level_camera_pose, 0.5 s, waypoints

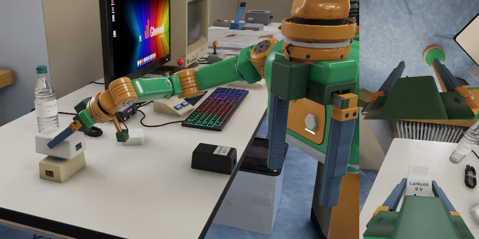R -294 410 932, -73 61 29, 37 1 93, 67. L 136 224 405, 0 100 0, -41 0 91, 80. Camera 507, 0 36 93, 100 0 0
R427602483427561529537501593067 L534556351500600500459500591080

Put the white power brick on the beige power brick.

R427604483426561529537501593057
